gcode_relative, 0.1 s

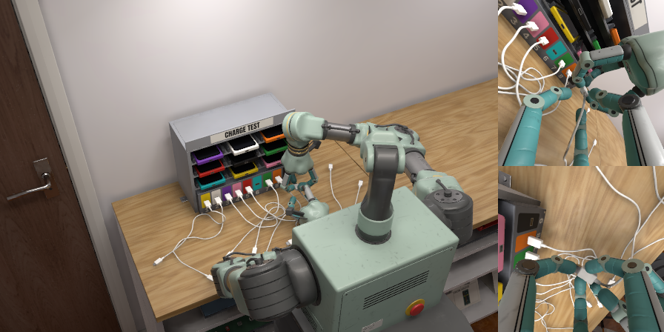R 527 -111 95, 5 0 -100, -99 14 -5, 16, tips 0 -17 132, 14 7 132, -14 7 132. L 482 -105 101, 98 -13 -14, 14 -4 99, 33, tips 0 24 147, 21 -13 147, -22 -12 147. Base. Camera -544 495 1253, 69 -30 -66, -42 -91 -3

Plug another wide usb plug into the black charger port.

T1 G91 G1 X0.0 Y0.0 Z0.0 A0.0 B0.0 C0.0 S1.0
T2 G91 G1 X4.2 Y-0.5 Z-0.6 A0.0 B0.0 C0.0 S22.0
T2 M100 (thumb) 0.0 -1.5 0.0
T2 M100 (index) -1.1 0.6 0.0
T2 M100 (middle) 1.1 0.6 0.0
